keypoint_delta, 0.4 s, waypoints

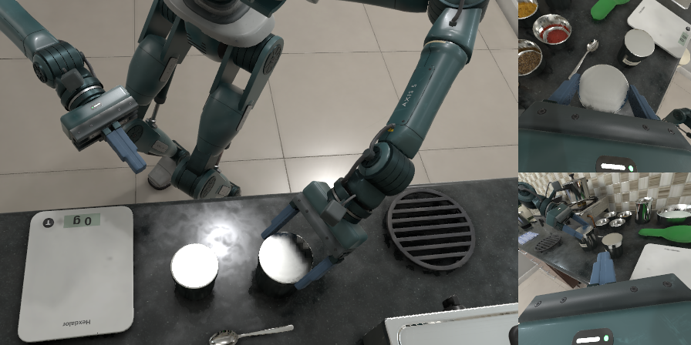R -121 644 404, 66 25 -71, -73 0 -68, 0. L 121 695 280, -58 72 -38, -54 0 84, 85. Camera 787, 9 84 53, 99 -11 0

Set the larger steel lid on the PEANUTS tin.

R500499499500502501500502501 L500500500491500515510499486
